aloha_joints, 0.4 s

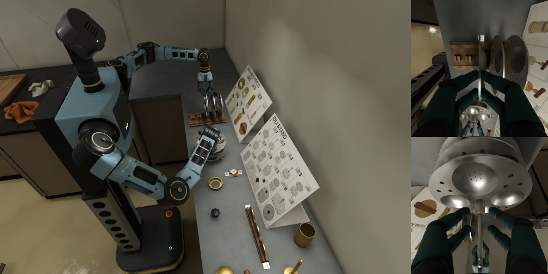R joints 46 19 -67 89 70 -51 -121, 460 114 132, 8 71 -69, -99 11 -1, 31, tips 19 -24 131, 19 23 131, -19 23 131, -19 -23 131. L joints 76 70 -81 83 -87 85 12, 488 419 193, -3 -13 -99, 100 0 -3, 0, tips 18 6 130, 19 -6 131, -19 -6 131, -19 7 131. Torso joints 829. Base. Camera 349 -734 945, 8 72 -69, 99 -15 -5
[1.319, 1.219, -1.408, 1.440, -1.513, 1.482, 0.204, 0.00, 0.018, 0.006, 0.130, 0.019, -0.006, 0.131, -0.019, -0.006, 0.131, -0.019, 0.007, 0.131, 0.796, 0.329, -1.172, 1.553, 1.214, -0.899, -2.108, 0.27, 0.019, -0.024, 0.131, 0.019, 0.023, 0.131, -0.019, 0.023, 0.131, -0.019, -0.023, 0.131, 0.829, 0.000, 0.000, 0.000]

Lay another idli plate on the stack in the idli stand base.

[1.373, 1.193, -1.346, 1.362, -1.348, 1.659, 0.309, 0.00, 0.018, -0.016, 0.115, 0.019, 0.029, 0.103, -0.019, 0.029, 0.103, -0.019, -0.029, 0.103, 0.755, 0.598, -1.086, 1.782, 1.254, -0.937, -2.026, 0.28, 0.019, -0.024, 0.131, 0.019, 0.023, 0.131, -0.019, 0.023, 0.131, -0.019, -0.023, 0.131, 0.829, 0.000, 0.000, 0.000]
